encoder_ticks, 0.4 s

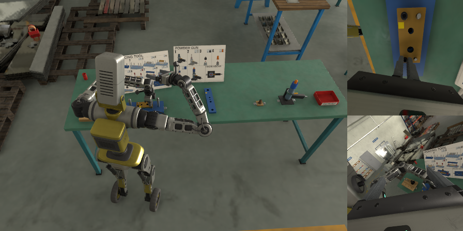R joints 25 80 28 130 -41 59 10, 289 -181 501, 37 91 -20, 83 -42 -36, 110. L joints 84 -1 -98 80 86 -81 -6, 401 -86 75, 0 0 -100, 100 3 0, 10. Torso joints 469. Base. Camera -763 -533 1518, 60 14 -79, 22 -98 -1
2333,2953,2370,3526,1586,2717,2167,110,3005,2031,932,2963,3023,1126,1981,10,469,0,0,2048

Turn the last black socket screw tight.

2331,2948,2374,3527,1583,2720,2170,110,3010,2030,924,2965,3031,1138,1420,0,470,0,0,2048
